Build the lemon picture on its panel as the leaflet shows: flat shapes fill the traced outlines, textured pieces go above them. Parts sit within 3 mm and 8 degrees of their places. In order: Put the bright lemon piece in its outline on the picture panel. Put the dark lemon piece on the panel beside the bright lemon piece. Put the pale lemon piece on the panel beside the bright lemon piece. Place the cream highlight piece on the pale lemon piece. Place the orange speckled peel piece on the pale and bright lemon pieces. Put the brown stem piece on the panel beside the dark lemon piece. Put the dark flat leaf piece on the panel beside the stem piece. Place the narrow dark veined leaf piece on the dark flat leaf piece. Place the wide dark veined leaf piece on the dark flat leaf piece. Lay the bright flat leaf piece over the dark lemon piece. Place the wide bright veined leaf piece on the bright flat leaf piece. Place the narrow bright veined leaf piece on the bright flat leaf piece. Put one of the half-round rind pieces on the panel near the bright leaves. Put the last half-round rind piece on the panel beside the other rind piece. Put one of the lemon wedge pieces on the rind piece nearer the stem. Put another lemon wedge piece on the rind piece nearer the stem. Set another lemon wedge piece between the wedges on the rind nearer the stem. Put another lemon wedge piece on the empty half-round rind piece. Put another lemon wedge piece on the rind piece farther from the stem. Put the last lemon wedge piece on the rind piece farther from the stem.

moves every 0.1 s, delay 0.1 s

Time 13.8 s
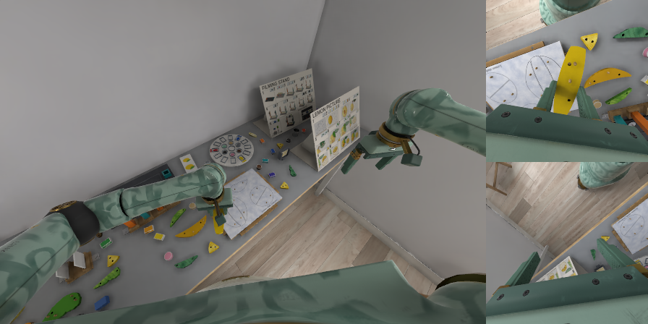C550 R595604329499600500401499487110e633549267 L478645311500600500401500485039e413586279 E492550

L521513517501472500500
L521518517501472500500
L518519515501475500500
L512517512501482500500
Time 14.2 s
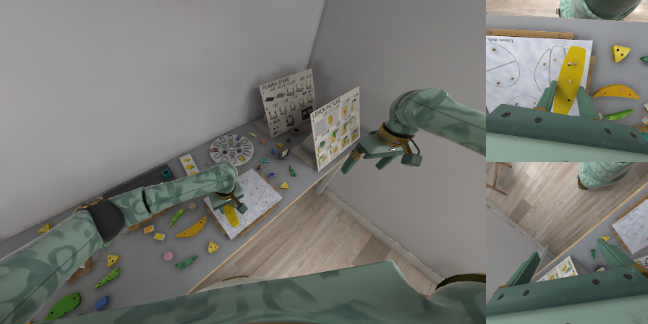C550 R595604329499600500401500487110e633549266 L486652317500600499414500450039e423588281 E492550

L507514508501489500500
L504510504501494500500
L502507501
L500504499
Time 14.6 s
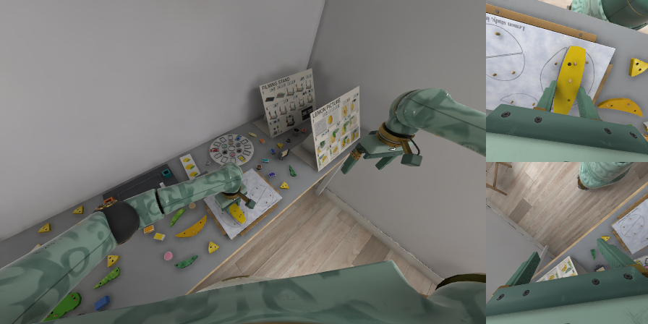C550 R595604329499600500401499487110e633549266 L489658320500600500422500437039e431590281 E492550

L499503499
hold
hold
hold
